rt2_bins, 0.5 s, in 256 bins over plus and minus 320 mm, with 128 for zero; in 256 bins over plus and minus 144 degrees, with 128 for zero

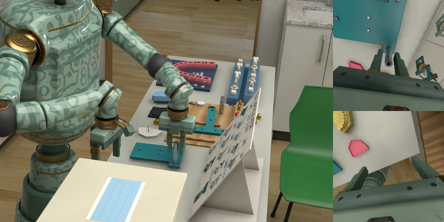R 381 -279 120, 0 0 -100, 0 -100 0, 110. L 500 -27 67, 0 0 -100, 98 17 0, 28. Base. Camera 1062 -1510 974, -34 83 -44, 92 39 4

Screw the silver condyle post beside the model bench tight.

0 128 128 128 128 128 128 0 128 128 128 128 128 144 190 128 128 128
